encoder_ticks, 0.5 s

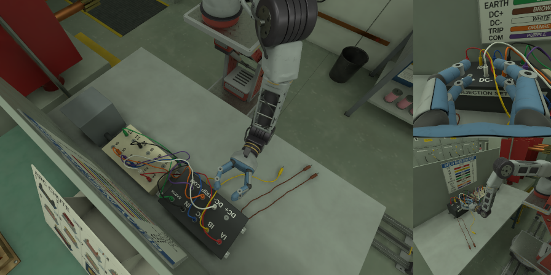R joints -55 77 94 49 -82 86, 699 459 155, 99 12 -4, 12 -99 -5, 41, tips 18 -28 147, 18 29 147, -18 35 147, -18 -28 147. Torso joints 591. Base. Camera 862 500 830, -36 -28 -89, -64 77 1
1420,2924,3112,2607,1118,3025,41,18,-28,147,18,29,147,-18,35,147,-18,-28,147,591,0,0,2048

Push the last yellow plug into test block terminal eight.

1436,2784,3323,2402,1236,3103,40,18,-28,147,18,28,147,-18,28,146,-18,-28,147,591,0,0,2048
